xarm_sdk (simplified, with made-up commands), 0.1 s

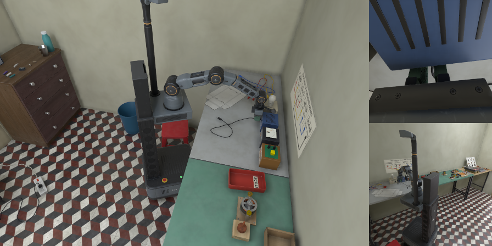R 627 -243 48, 6 -3 -100, -45 -89 0, 13. Base. Camera -175 -1352 1195, 17 71 -69, 97 -22 1
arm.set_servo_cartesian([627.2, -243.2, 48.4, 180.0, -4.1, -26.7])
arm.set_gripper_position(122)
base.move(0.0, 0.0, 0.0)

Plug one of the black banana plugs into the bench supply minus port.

arm.set_servo_cartesian([638.2, -249.3, 50.4, 180.0, -5.7, -27.0])
arm.set_gripper_position(0)
base.move(0.1, 0.0, 0.0)
